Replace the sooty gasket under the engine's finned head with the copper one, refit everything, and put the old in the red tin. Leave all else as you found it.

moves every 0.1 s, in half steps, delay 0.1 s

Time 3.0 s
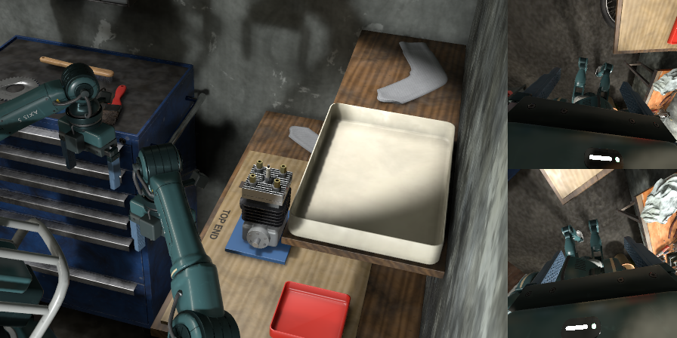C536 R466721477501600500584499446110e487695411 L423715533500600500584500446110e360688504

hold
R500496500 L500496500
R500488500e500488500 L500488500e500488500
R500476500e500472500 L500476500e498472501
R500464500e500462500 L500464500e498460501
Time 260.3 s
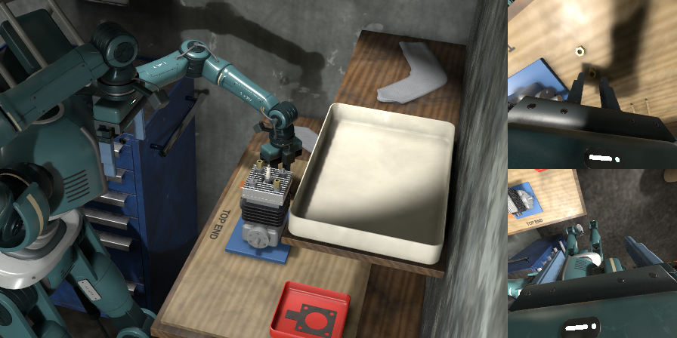C536 R448681503500600499470499405110e390655465 L527796635500600499584500555028e467720674

hold
L502524499500504500500
L502548499500508500500
L500550500
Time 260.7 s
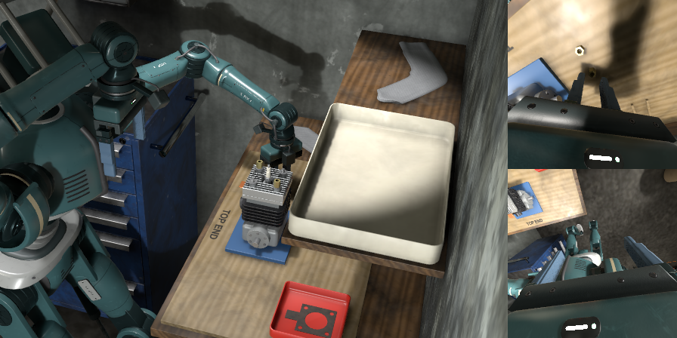C536 R448681503500600499470499405110e390654465 L528797635500600499584500554028e467721673

L500536500
L500518500
hold
hold
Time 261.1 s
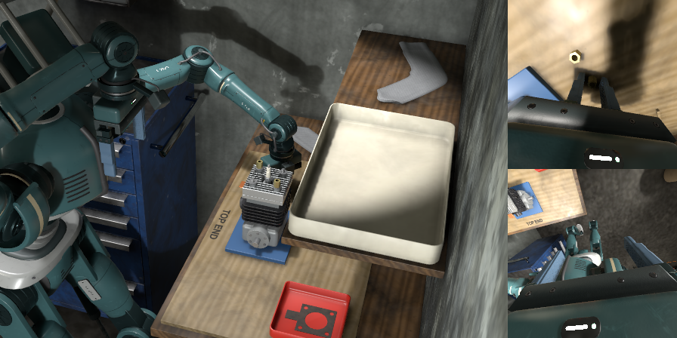C536 R448681503500600499470499405110e390654465 L528806635500600500585500552028e469723672

L499498498500500500472
hold
L500500500
hold
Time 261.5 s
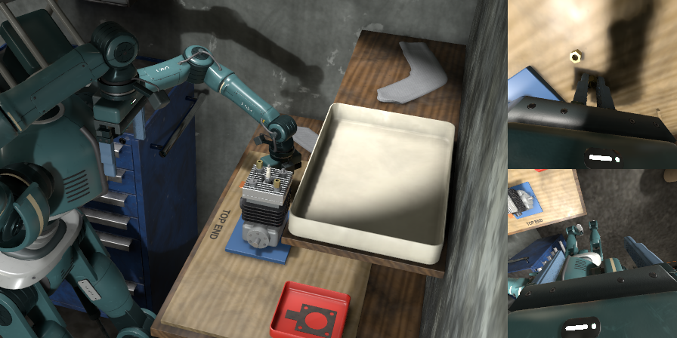C536 R448681503500600499470499405110e390654465 L528805634500600500585500552014e469723672

hold
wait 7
L498464501
L495426497500494500500
L481410484500454500500
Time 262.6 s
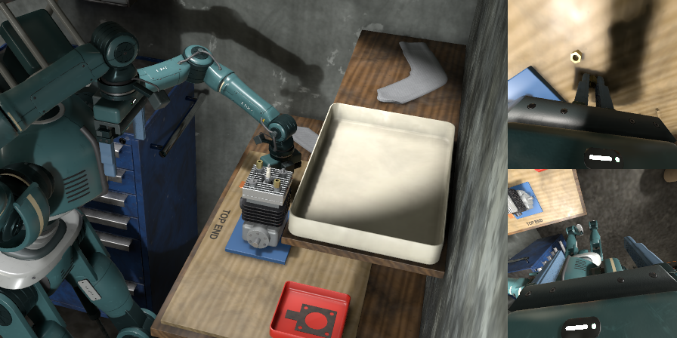C536 R448681503500600499470499405110e390655465 L527803635500600500585500552013e468722672

L466412474501412502500
L458412467501394502500
L455414464499392502500e484474510
L455414464498390501500
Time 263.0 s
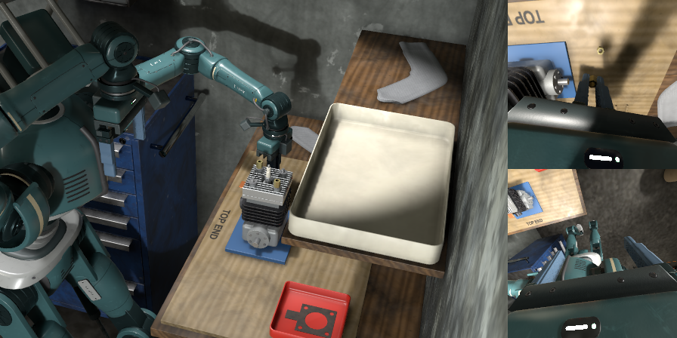C536 R448681503500600499470499405110e390654465 L521783630500600500547500588013e464718676

L455416464499390502500
L455418462499388502500
L456418460499388502500
L462422450499390502500
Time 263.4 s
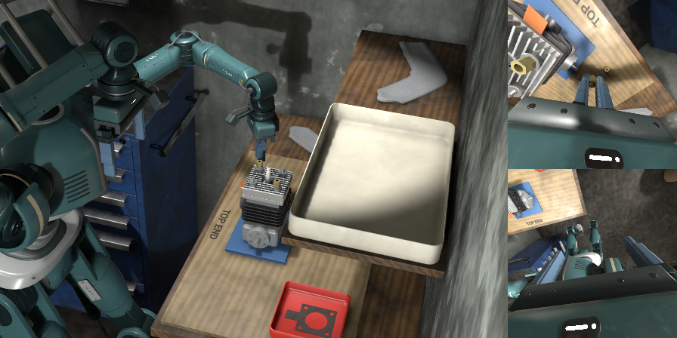C536 R448681503500600499470499405110e390655465 L511764622501600500466500594013e462713678

L471432435499390502500e528462472
L486454417501390502500
L499472403501396502500
L509488399498434501500
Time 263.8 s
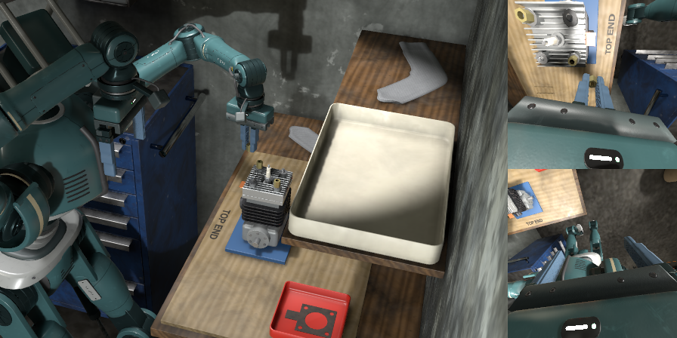C536 R448681503500600499470499405110e390654465 L505750608500600500408500539013e468706671

L512500404498476501500
L511520431
L506534461
L502528485
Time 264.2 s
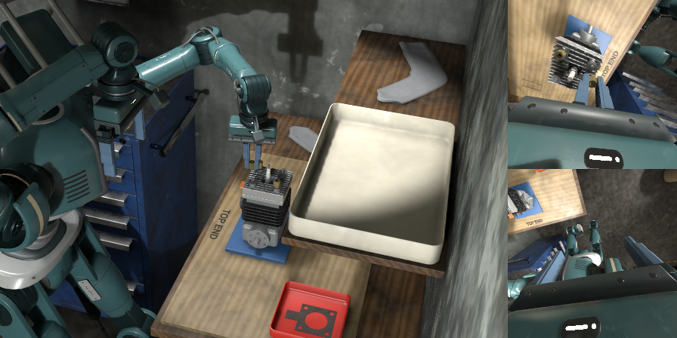C536 R448681503500600499470499405110e390655465 L507750588500600501401500511013e478702657

L501510498
hold
hold
L500504500
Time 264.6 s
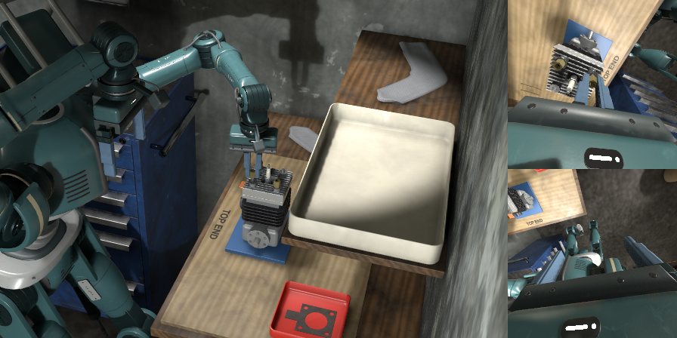C536 R448681503500600499470499405110e390655465 L507754587500600500401500511013e479703656

L501510502
L501514502
L500512500
L500508500
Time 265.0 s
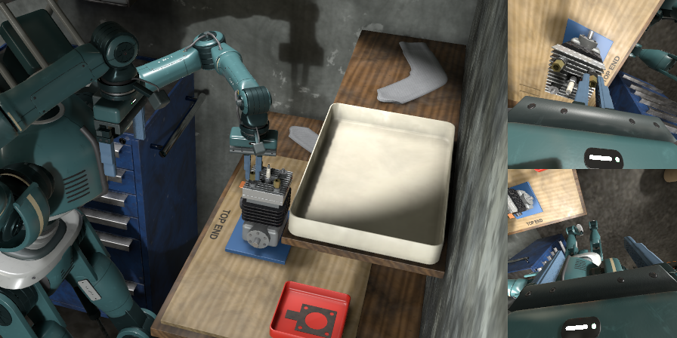C536 R448681503500600499470499405110e390655465 L508756587500600500401500511013e480704656

hold
hold
hold
L500504500500546500500
L500504500499592498500e500502500
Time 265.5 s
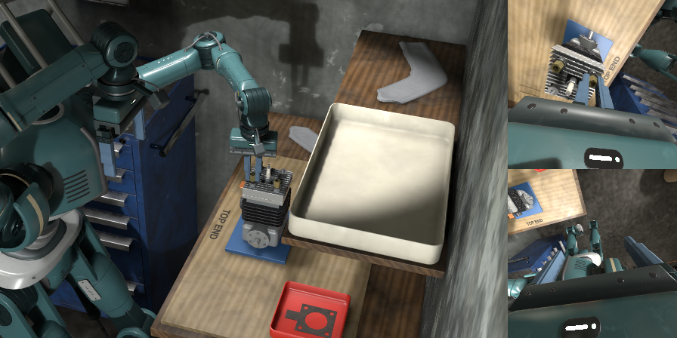C536 R448681503500600499470499405110e390655465 L508756587500600500401500515013e480704656

L500504500499610498500
L500504500501612498500
L500504500501612498500
L500504500499612498500
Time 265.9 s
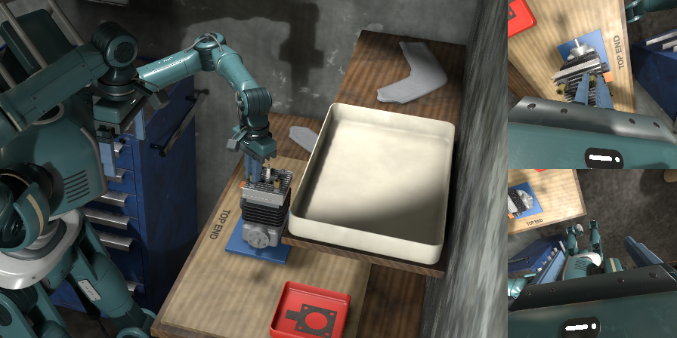C536 R448681503500600499470499405110e390655465 L508756587500600500443500582013e480705656

L500504500499612498500e499502502
L500504500499612498500
L500504500499612498500
L500504500499614498500
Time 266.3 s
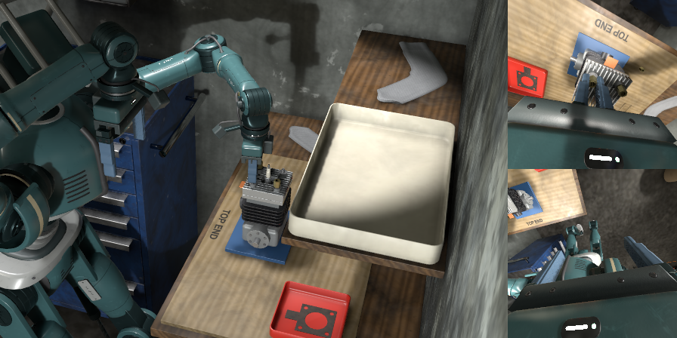C536 R448681503500600499470499405110e390655465 L508756587499600500522500598013e480706656

L500504500499614498500
L500504500499614498500
L500504500499612498500e498504507
L500504500499612498500
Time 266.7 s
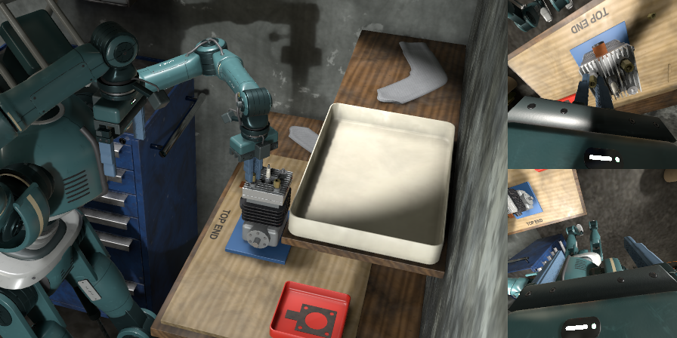C536 R448681503500600499470499405110e390655465 L508756587499600501588500548013e481709655

L501504502499614498500
L501504502499612498500
L501504502499612498500e499504502
L501504502499612498500
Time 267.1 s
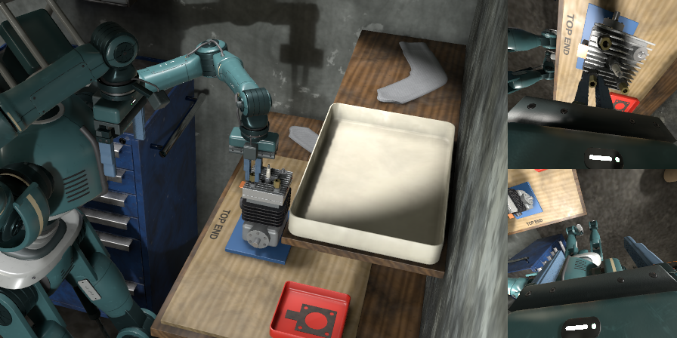C536 R448681503500600499470499405110e390654465 L508756586500600500594500467013e481710656

L501504502499612498500
L501504502499612498500
L501504502499612498500e499502502
L501504502499612498500
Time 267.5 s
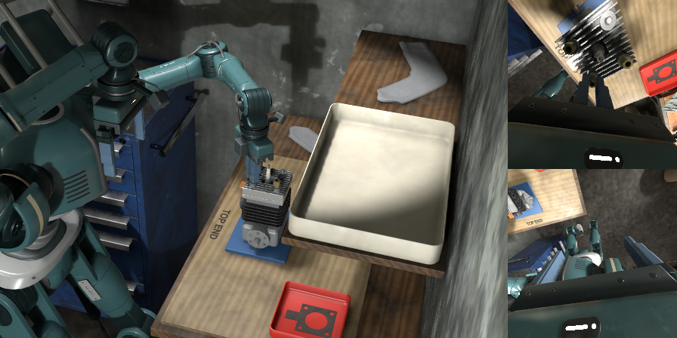C536 R448681503500600499470499405110e390655465 L508756587500600500539500408013e481711656

L501504502499614498500
L501504502499612498500
L501504502499612498500
L501504502499598498510e499500502
